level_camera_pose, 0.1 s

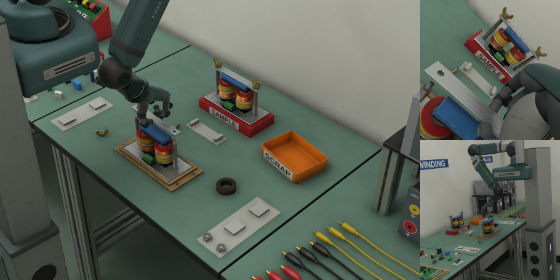R -144 1009 1330, 2 100 -3, 73 1 68, 8, tips 18 31 106, 18 62 108, 6 45 63. Base. Camera 1136, 0 62 78, 100 1 0
R464752582502600497573501568008t500500500i500500500m500500500 B500500500

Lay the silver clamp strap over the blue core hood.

R463752582502600497573501568000t500506498i501493497m500500501
